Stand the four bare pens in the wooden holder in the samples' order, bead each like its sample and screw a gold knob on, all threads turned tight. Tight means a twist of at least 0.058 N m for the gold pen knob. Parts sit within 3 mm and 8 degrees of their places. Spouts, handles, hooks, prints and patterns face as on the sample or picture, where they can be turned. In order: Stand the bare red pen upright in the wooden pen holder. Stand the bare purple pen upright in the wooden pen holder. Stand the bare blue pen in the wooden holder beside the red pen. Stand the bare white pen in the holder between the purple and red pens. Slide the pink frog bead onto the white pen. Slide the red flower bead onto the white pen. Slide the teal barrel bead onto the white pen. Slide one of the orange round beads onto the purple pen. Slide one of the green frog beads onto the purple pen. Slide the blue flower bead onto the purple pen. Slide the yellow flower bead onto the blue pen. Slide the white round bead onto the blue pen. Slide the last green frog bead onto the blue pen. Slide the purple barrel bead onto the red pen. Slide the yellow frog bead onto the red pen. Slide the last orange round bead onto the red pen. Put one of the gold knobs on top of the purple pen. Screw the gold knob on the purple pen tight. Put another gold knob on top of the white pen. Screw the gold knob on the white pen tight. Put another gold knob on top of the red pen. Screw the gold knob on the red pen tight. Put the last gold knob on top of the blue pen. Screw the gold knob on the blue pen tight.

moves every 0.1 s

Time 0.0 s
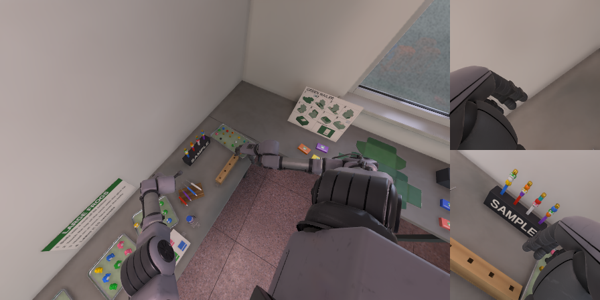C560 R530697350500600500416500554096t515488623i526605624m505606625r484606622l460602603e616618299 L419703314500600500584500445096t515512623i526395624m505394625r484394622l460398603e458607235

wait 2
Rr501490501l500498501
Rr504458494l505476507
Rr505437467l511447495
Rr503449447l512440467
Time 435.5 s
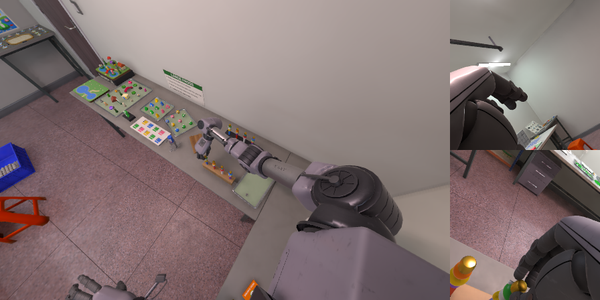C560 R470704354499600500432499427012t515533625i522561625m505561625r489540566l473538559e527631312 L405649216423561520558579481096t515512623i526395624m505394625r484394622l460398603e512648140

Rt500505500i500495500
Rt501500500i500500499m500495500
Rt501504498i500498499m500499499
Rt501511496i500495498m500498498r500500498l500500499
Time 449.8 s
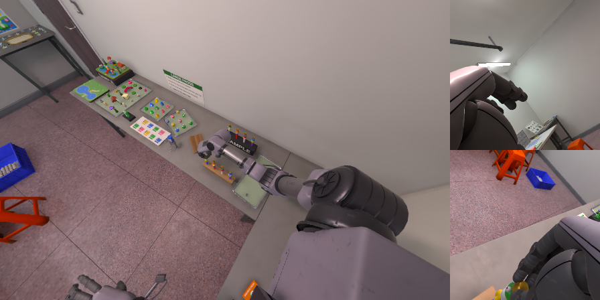C560 R471704354501600500402501521008t515535624i521557626m505558625r488541557l473538553e549647293 L405649216423561520558579481096t515512623i526395624m505394625r484394622l460398603e512648140

R499500499501555500500t502515495r500501499l500501499
R499500499501555500500
R499500500501556500500
R499500500501554499500r500501499l500501499
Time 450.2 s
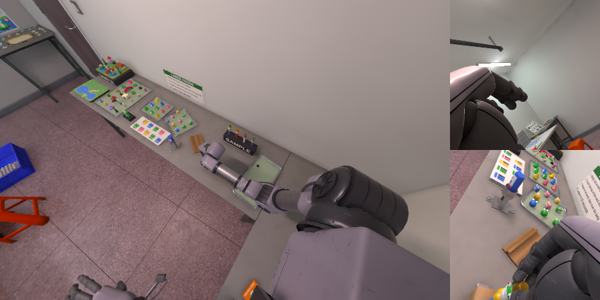C560 R471704354500600499446501584008t514535624i521557626m505558625r488542556l472539552e543651278 L405649216423561520558579481096t515512623i526395624m505394625r484394622l460398603e512648140

R498500500501555499500
R498500501501555499500
R499500501501556499500
R499500501500554499500
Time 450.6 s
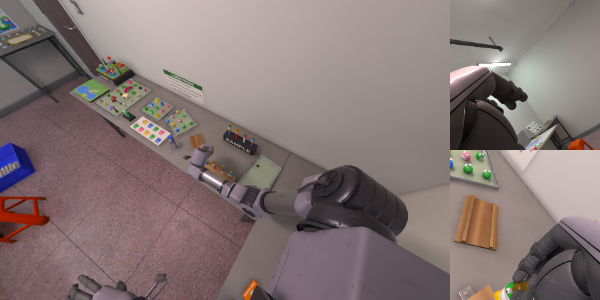C560 R470704354500600499522501598008t514535624i521557626m505558625r488543555l472540551e526647276 L405649216423561520558579481096t515512623i526395624m505394625r484394622l460398603e512648140

R500500500500554499500
R500499500500548498500
R501499500500537498500t504513496i499493498m500494497
R501499500500522499500t502505499i500497499m500497499
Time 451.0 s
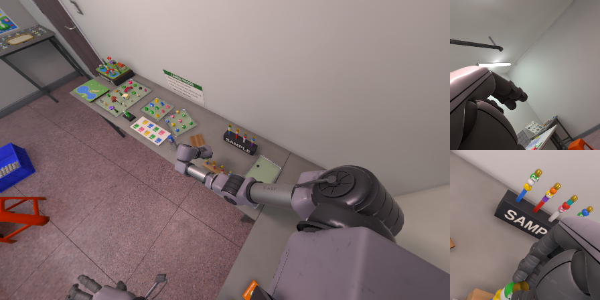C560 R470704354500600500577500564008t513535624i521557626m505559625r488543555l472540551e510636285 L405649216423561520558579481096t515512623i526395624m505394625r484394622l460398603e512648140

R501499500500509499500t501500500i500501500m500499500
Rt500499500m500501500
Ri500501500
Rt500500499i500501500
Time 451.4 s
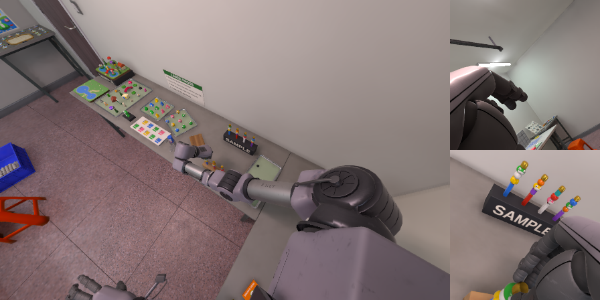C560 R470704354501600500582500557012t513532625i521558626m505560626r488543555l472540551e507634287 L405649216423561520558579481096t515512623i526395624m505394625r484394622l460398603e512648140

Rt501499500i500502500m500502500
Rt501495499i501508499m500506499r500499502l500499502
Rt501495500i501507500r500499505l500499504
Rt501497500i500504500m500503500r500499505l500499504
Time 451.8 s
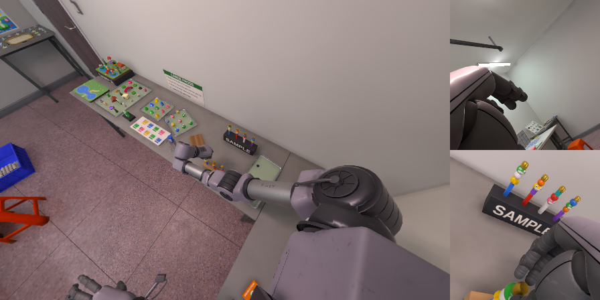C560 R470704354501600500582500557021t514529624i522564625m505565625r488542558l472539553e507634287 L405649216423561520558579481096t515512623i526395624m505394625r484394622l460398603e512648140

Rt501500500r500499505l500499505
Rt501501500r500499505l500499504
Rm500499500r500499505l500499504
hold
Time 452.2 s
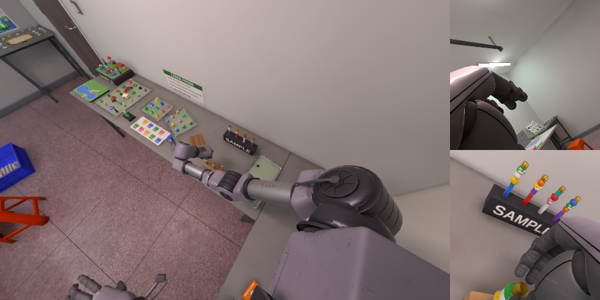C560 R470704354501600500582500557021t515529624i522565626m505565625r489541564l473538558e507634287 L405649216423561520558579481096t515512623i526395624m505394625r484394622l460398603e512648140

hold
R500501499500480501500
R499501499500460501500
R503503496500451500500
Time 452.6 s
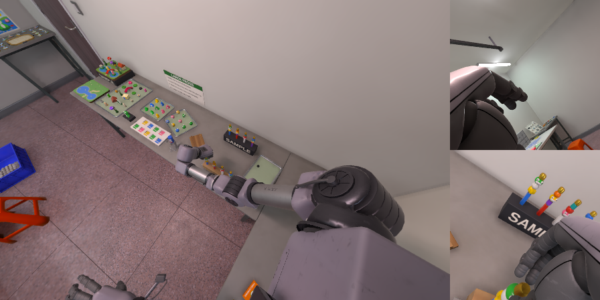C560 R470704354500600499564501577021t515529624i522565626m505565625r489540566l473538559e514640282 L405649216423561520558579481096t515512623i526395624m505394625r484394622l460398603e512648140

R501501498500449501500
R501500499500449501500
R501500499501450501500
R501500500501449501500
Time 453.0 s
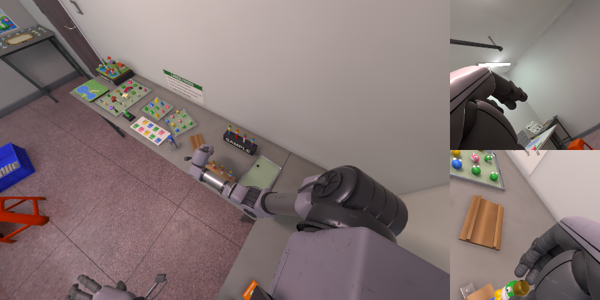C560 R470705353500600499497501600021t515529624i522565626m505565625r489540566l473538559e531649275 L405649216423561520558579481096t515512623i526395624m505394625r484394622l460398603e512648140

R502500500500449500500
R502500501500449500500
R501500500500450501500
R500500500500450501500
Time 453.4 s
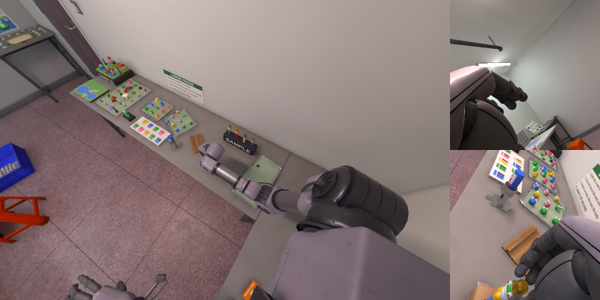C560 R471705353501600500432501573021t515529624i522565626m505565625r489540566l473538559e545651280 L405649216423561520558579481096t515512623i526395624m505394625r484394622l460398603e512648140

R500499500500450501500
R500499501499458501500
R500499501499468501500
R500500500499482501500
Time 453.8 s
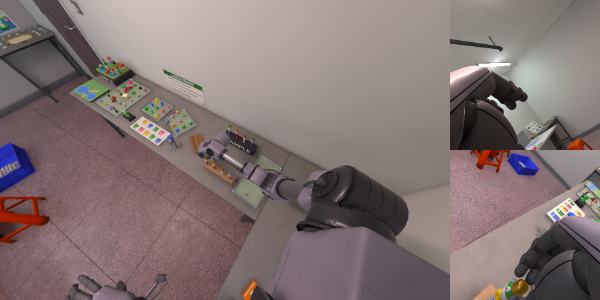C560 R471705354501600500403501522021t515529624i522565626m505565625r489540566l473538559e549648292 L405649216423561520558579481096t515512623i526395624m505394625r484394622l460398603e512648140

R500499500
R500500499499499500500
Rt500501500i500498500m500498500
R500500501500500500500t500504500i499494500m500495500
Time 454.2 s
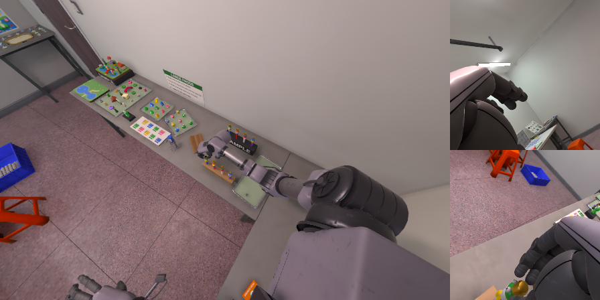C560 R471704353500600500401500516020t515529624i522564626m505564625r489540566l473538559e549647293 L405649216423561520558579481096t515512623i526395624m505394625r484394622l460398603e512648140

Rm500495500
Rt500504500i499494500m500495500
Rt500504500i499494500m500495500
Rt500499500i500499499m500495500
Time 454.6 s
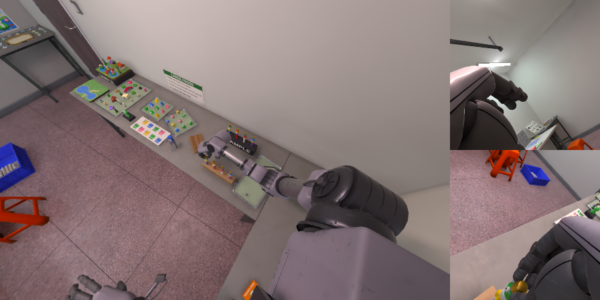C560 R471704354500600500401500516011t515532624i521558626m505558626r489540566l473538559e549647293 L405649216423561520558579481096t515512623i526395624m505394625r484394622l460398603e512648140

Rm500494500
Rt501513496i499492497m500495497r500500499l500500499
Rt503525491i499486496m500492495r500500497l500500497
Rt503526491m500492495
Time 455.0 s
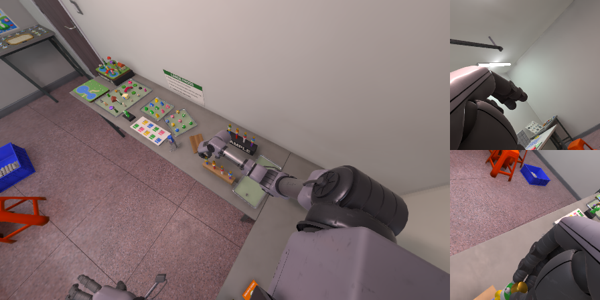C560 R471705354500600500401500516008t515533624i521557625m505556625r489540565l473538558e549647293 L405649216423561520558579481096t515512623i526395624m505394625r484394622l460398603e512648140

R500500499500501500500t503523491i499487495m500491495r500500497
R500500500500508500500t502522492r500500497l500500498
R500500500500515500500i499486495l500500498
R500500500500519500500r500500497l500500498
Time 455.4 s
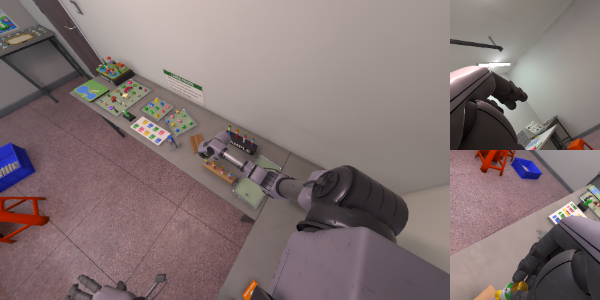C560 R471705354500600500404500527007t514534624i521556626m505556625r489540561l473538555e550648291 L405649216423561520558579481096t515512623i526395624m505394625r484394622l460398603e512648140

R500500500500520500500t504522492i499487495l500501498
R499500500500520500500r500501497l500501498
R499500500501519499500
R500500500501520499500t506523491i499487494m500489494r500501498l500501498
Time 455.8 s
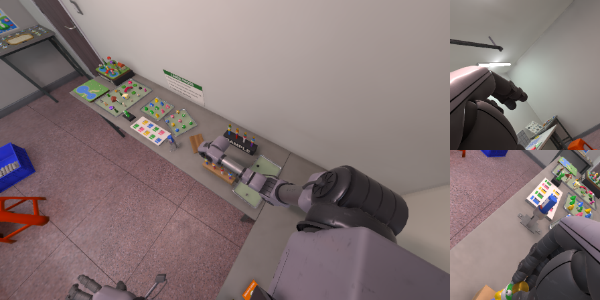C560 R470705354500600500415500553007t512534624i521556626m505556625r488541558l473539553e548650285 L405649216423561520558579481096t515512623i526395624m505394625r484394622l460398603e512648140

R500500500500520500500t507526489i499485493m500488493r500501498
R500500500500520500500t507525490i499486494m500489494
R499500500500520500500t507522492i499488495m500490495r500501499l500501499
R499500500500520500500t507523491i499487495
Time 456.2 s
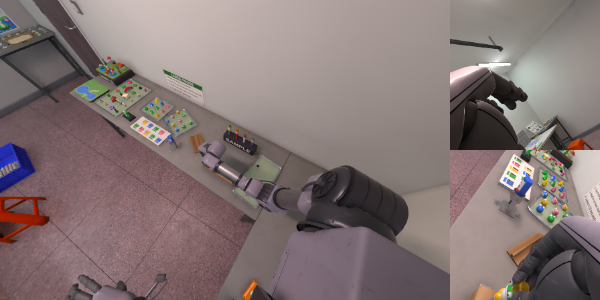C560 R470705354500600499434500575006t512534624i521555625m505556625r488542556l472540551e545651279 L405649216423561520558579481096t515512623i526395624m505394625r484394622l460398603e512648140

R500500500500519500500t508522491i499488495
R500500501500516499500t508525490i499486495m500489495
R500500500500512499500t508528488i499484493m500488493
R500500500501507500500t508530486i499482492m500486492
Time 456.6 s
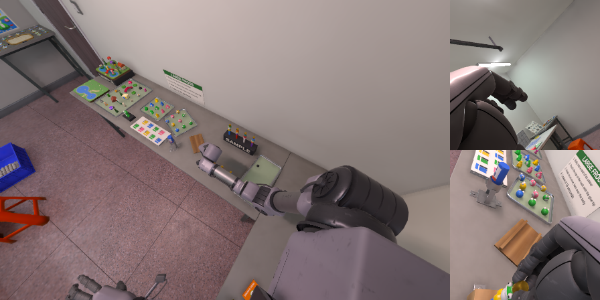C560 R470705354500600499453501588006t513535624i521556626m505556625r488543556l472540551e541651277 L405649216423561520558579481096t515512623i526395624m505394625r484394622l460398603e512648140

hold
hold
Rm500487493
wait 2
R501500500
R502499500
hold
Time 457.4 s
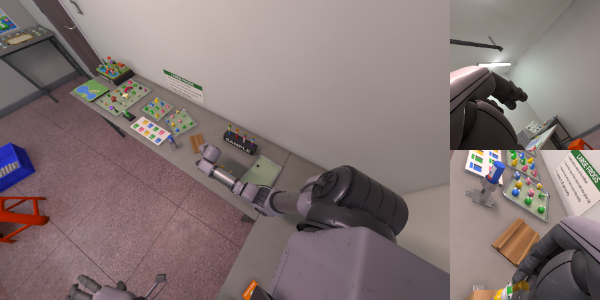C560 R470705354499600500455500589006t513535624i521556625m505556625r488543556l472540551e541651276 L405649216423561520558579481096t515512623i526395624m505394625r484394622l460398603e512648140

Rt509530486i498482491
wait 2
R500500500t505516495i499490497m500493497
Rt499500500i500500501m500500501
Rm500501500
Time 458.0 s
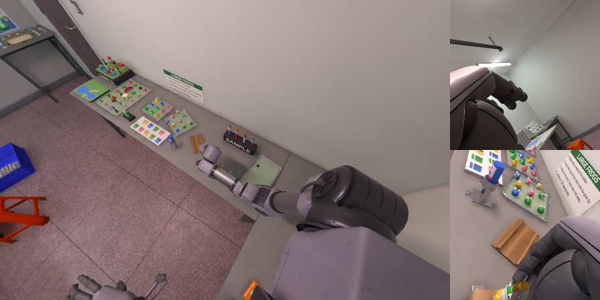C560 R470705354499600500455499589008t513534624i521556626m505557625r488543556l472540551e541651276 L405649216423561520558579481096t515512623i526395624m505394625r484394622l460398603e512648140

R501501499499501499500t500500499i500501499
R500501499t501500499m500500499
Ri500501499m500501499
Rt501496500i501505500m500505500
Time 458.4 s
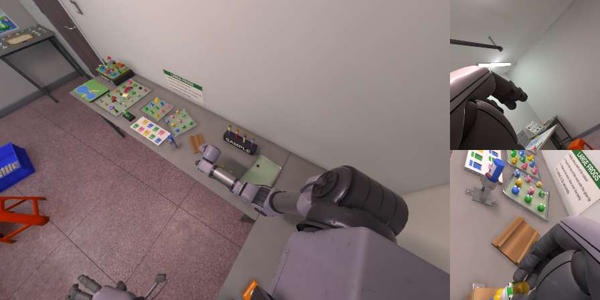C560 R470705354500600499455501589011t513532624i521558625m505558625r488543556l472540551e540651276 L405649216423561520558579481096t515512623i526395624m505394625r484394622l460398603e512648140

Rt502493500i501510500m500509500r500498505l500499504
Rt502494501r500497506l501497505
Rt501499501i500504500m500503500r500497507l501498506
Rr500499506l500499504
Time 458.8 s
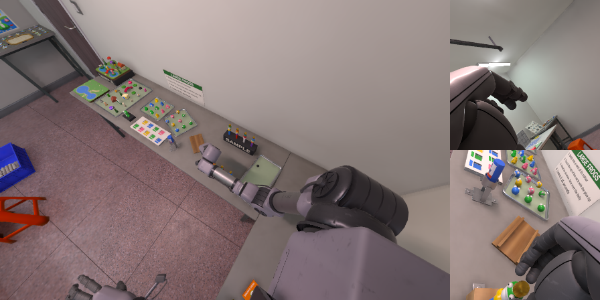C560 R470705354500600499455501589026t515526624i522567625m505567625r489540561l473538556e540651276 L405649216423561520558579481096t515512623i526395624m505394625r484394622l460398603e512648140

Rl500500503
Rl500500502
hold
Rl500500501
hold
R501499500r500500501
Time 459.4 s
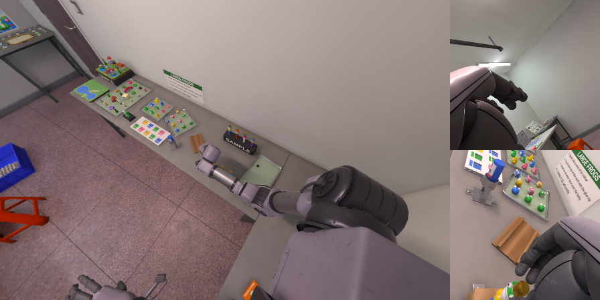C560 R470705354500600499455501589023t515528625i522566625m505566625r489540565l473538559e540651276 L405649216423561520558579481096t515512623i526395624m505394625r484394622l460398603e512648140

Rt500504500i500497500m500497500
Rt500506500i500496500m500496500
Ri500495500m500496500
Rt500506500i500495500m500496500
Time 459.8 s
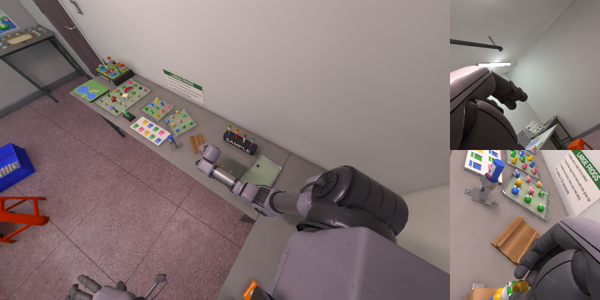C560 R470704354500600499455501589014t515533625i522562625m505562625r489540566l473538559e540651276 L405649216423561520558579481096t515512623i526395624m505394625r484394622l460398603e512648140

Rt500505500i500495500m500496500
Rt500505500i500495500m500495500
Rt501503499i500499500m500499500
Rt501508497i500498499m500498499r500501499l500500499
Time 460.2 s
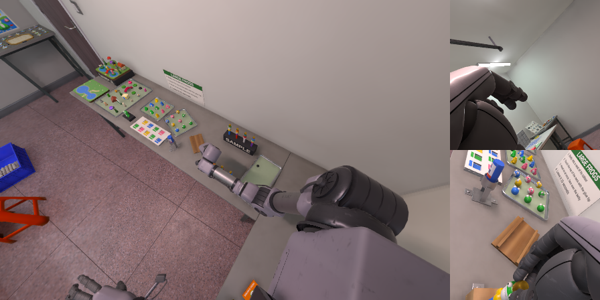C560 R470704354500600499455501589010t515535625i522559626m505560626r489540566l473538559e540651276 L405649216423561520558579481096t515512623i526395624m505394625r484394622l460398603e512648140

R500500499t502512496i500496498m500497498r500500497l500500497
Rt501512496i500494498m500495497
R499499500t501512496m500494497r500500497
R498500502r500500497l500500498
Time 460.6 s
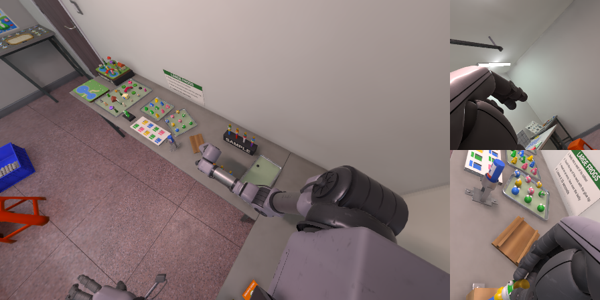C560 R470704354500600499455501589008t515537624i522559625m505560625r489540563l473538557e540651276 L405649216423561520558579481096t515512623i526395624m505394625r484394622l460398603e512648140

R498500502t500506498i500497499m500497499r500500499l500500499
Rt500499500i500501500m500500501r500500502l500500501
Rm500501500
Rt500499500i500501500
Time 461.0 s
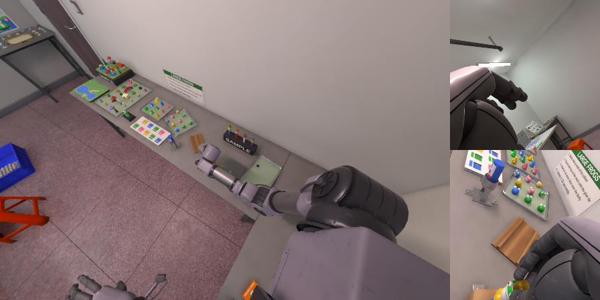C560 R470704354500600499455501589011t515535624i522561625m505561625r489540564l473538557e540651277 L405649216423561520558579481096t515512623i526395624m505394625r484394622l460398603e512648140

Ri500501500m500501500
Rt500499500i500501500m500502500
Rt500495500i500505500m500505500
Rt500494500i501505500m500506500r500500501l500500501
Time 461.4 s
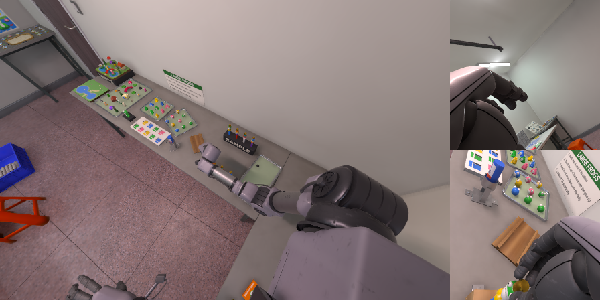C560 R470704354500600499455501589017t515532625i522564625m505564625r489540564l473538557e540651277 L405649216423561520558579481096t515512623i526395624m505394625r484394622l460398603e512648140

Rm500503500l500500502
Rt500497500i500501500r500500501
Rm500499500r500500501
hold
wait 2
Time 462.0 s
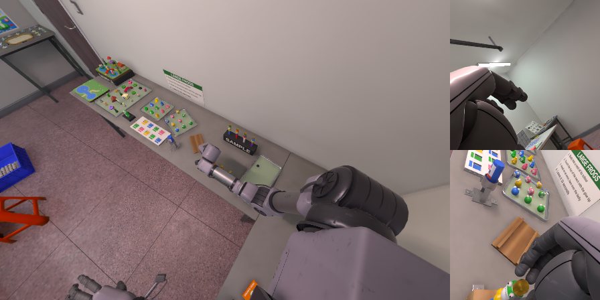C560 R470704354500600499455501589023t515528624i522566625m505566625r489540566l473538559e540651276 L405649216423561520558579481096t515512623i526395624m505394625r484394622l460398603e512648140

R500500501500477500500
R501500501501456501500
R502499503501454501500
R501500501500464501500
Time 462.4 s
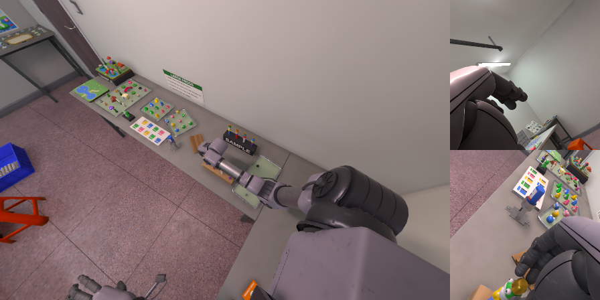C560 R470704355500600500418500557023t515528624i522566625m505566625r489540566l473538559e546650283 L405649216423561520558579481096t515512623i526395624m505394625r484394622l460398603e512648140

R499499500500479501500
hold
hold
Rt500502500i500498500m500498500
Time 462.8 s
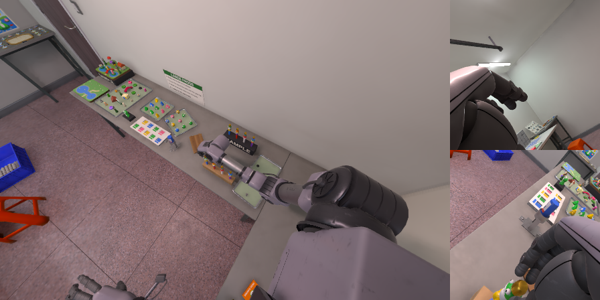C560 R470704355500600501411499546023t515528624i522566625m505566625r489540566l473538559e548649287 L405649216423561520558579481096t515512623i526395624m505394625r484394622l460398603e512648140

Rt500505500i499495500m500495500
Rt500505500i499495500m500495500
Rt500505500i499494500m500495500
Rt500505500i499494500m500495500
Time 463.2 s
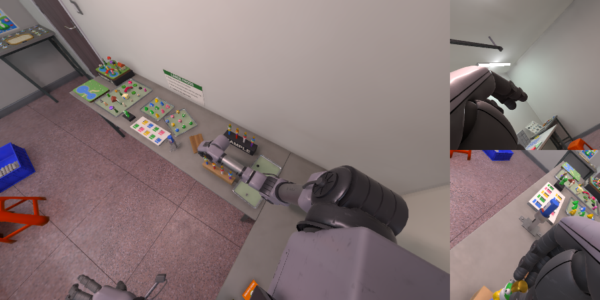C560 R470704355499600500411499546012t515533625i522560626m505560626r489540566l473538559e548649287 L405649216423561520558579481096t515512623i526395624m505394625r484394622l460398603e512648140

Rt500505500i499494500m500495500
Rt500500499i500499500m500494500
Rt501508497i500495498m500497498
Rt503521492i499489495m500493495r500500498l500500498
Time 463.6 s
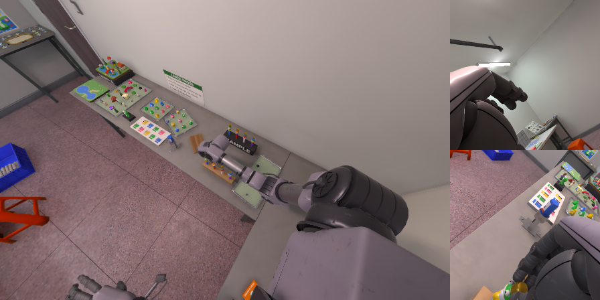C560 R470704355499600500411499546009t514533624i521558626m505557626r489540566l473538559e549649287 L405649216423561520558579481096t515512623i526395624m505394625r484394622l460398603e512648140

Rt504533486i499484493m500488492r500500497
R499500500500501500500t504533485i499483493m500487493l500500497
R499500500500507500500r500500497
R500500500500514500500i499483493m500486493r500500497l500500498
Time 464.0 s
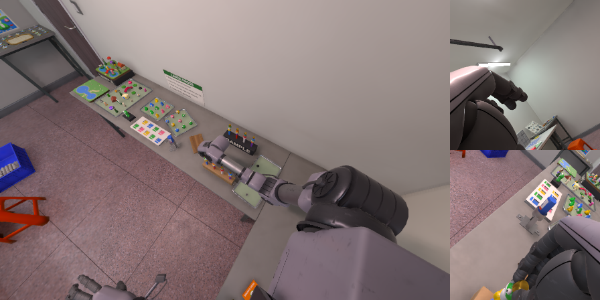C560 R470704354499600500414499552006t513536624i521557625m505557625r489540562l473538556e548650286 L405649216423561520558579481096t515512623i526395624m505394625r484394622l460398603e512648140

R500500499500518500500t506531486l500500498
R500500499500519500500r500500497l500500498
R500500500500519500500
R500500500500519499500t508531485r500501497l500501498
